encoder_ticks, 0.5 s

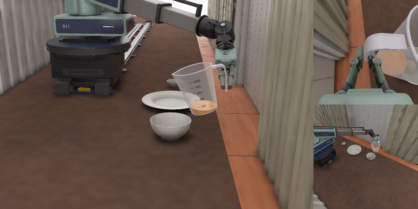R joints -54 80 179 169 -50 -57 -101, 693 639 214, 77 -2 -63, -7 -100 -6, 11. Torso joints 15. Base. Camera 1904 491 554, -94 -7 -33, -7 100 0
1433,2953,179,169,1483,1402,904,11,15,0,0,2048

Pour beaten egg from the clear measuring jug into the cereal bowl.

1417,2956,178,168,1485,1415,923,0,15,0,0,2048
